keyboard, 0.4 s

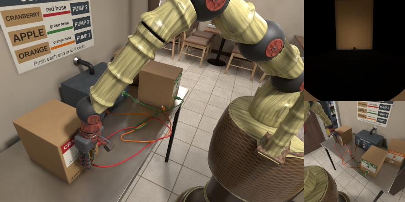R -189 617 438, -16 98 8, 41 -1 91, 20. Base. Camera 686, 5 58 81, 100 -9 0

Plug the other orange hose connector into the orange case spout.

> d1 r1 z13
